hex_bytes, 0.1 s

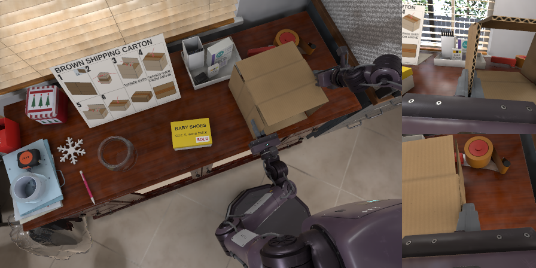R 447 886 497, -22 81 55, 94 1 35, 0. L 217 966 323, -35 0 94, 94 1 35, 3. Base. Camera 1065, 0 96 27, 100 0 0

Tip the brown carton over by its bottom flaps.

7B083F7BF82E8647EBFF07FB7FE7FF800800800FFF8017FF803
